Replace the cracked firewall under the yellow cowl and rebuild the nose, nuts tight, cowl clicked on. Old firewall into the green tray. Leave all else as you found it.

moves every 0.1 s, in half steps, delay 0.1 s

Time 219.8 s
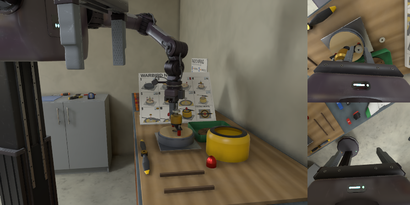C513 R480504333500600500470500405110e409409318 L522567480500600500531500595030e489461535

L500500500500384500500
L500498500501384498500e503506497
L497498500501382498500
L496498499500382500500
L497498500500382500500
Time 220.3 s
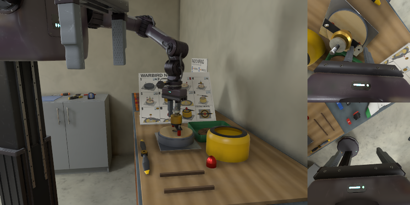C513 R480504333500600500470500405110e410409318 L522567480500600501428500570030e488464536

L497498500500384500500e503504497
L497498500500384500500
L498498499500382500500
L497500500500382500500
L499498502501382498500e501504498
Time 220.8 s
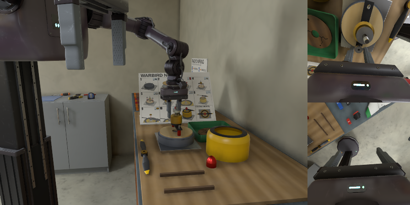C513 R480504333500600500470500405110e409409318 L522567480500600500406500466030e487466537

L499498502501382498500
L498500499500382500500
L497502500500382500500
L497500500498384499500e500502500
L497498500498406499480
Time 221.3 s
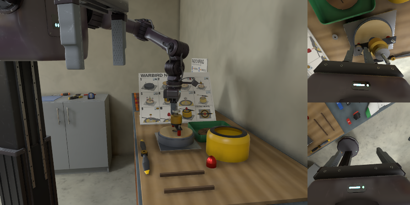C513 R480504333500600500470500405110e410409318 L522567480500600501490501401030e486468537

L497498500500446500500
L497500500500478500500
L498498499
hold
hold
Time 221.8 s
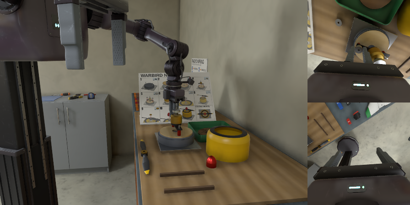C513 R480504333500600500470500405110e409409318 L522567480500600500536500407024e486468537

L497498500500500500500
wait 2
L497498500500550500500
L497498500500600500500
L497498500500616500500
L497498500500616500500
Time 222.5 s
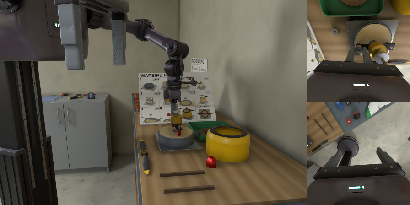C513 R480504333500600500470500405110e409409318 L522567480500600500489500401024e486468537

L497498500500616500500e509490492
L497498500500618500500
L497498500500618500500
L497498500500618500500
L497498500500618500500e508490494
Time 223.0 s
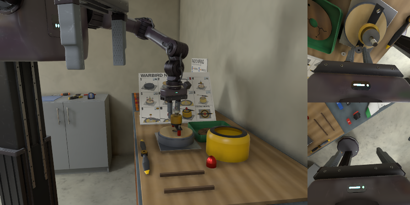C513 R480504333500600500470500405110e409409318 L522567480500600500406500466024e487466537

L497498500500618500500
L497498500500618500500
L497498500500618500500
L497498500500618500500
L497498500500618500500e509486492
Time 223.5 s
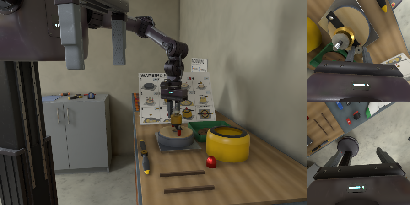C513 R480504333500600500470500405110e409409318 L522567480500600500428500569024e487464537

L497498500502618501500
L497498500502618501500
L497498500500616500500
L497498500500616500500
L497498500500618500500
